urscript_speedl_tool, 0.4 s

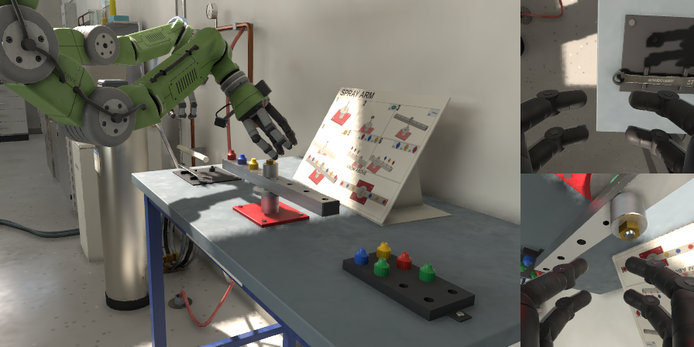R 48 168 949, 62 77 -17, 27 -1 96, 35, tips 19 -25 147, 18 25 147, -18 24 147, -18 -25 146. L -243 170 1423, 0 100 -1, 50 -1 -87, 35, tips 19 25 130, 18 -25 131, -18 -25 130, -18 25 130. Base. Camera 328, 0 23 97, 100 -1 0

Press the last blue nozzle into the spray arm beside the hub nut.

speedl(in_tool([-0.112, -0.185, 0.138, 0.00, 0.00, 0.00]), a=5) # right
rq_move(184) # right
set_thumb([0.000, 0.000, 0.000]) # right
set_index([0.000, 0.000, 0.000]) # right
set_middle([0.000, 0.000, 0.000]) # right
set_ring([0.000, 0.000, 0.000]) # right
speedl(in_tool([0.000, -0.001, 0.000, 0.00, 0.00, 0.00]), a=5) # left
rq_move(186) # left
set_thumb([0.000, 0.000, 0.000]) # left
set_index([0.000, 0.000, 0.000]) # left
set_middle([0.000, 0.000, 0.000]) # left
set_ring([0.000, 0.000, 0.000]) # left
set_base([0.000, 0.000, 0.000])
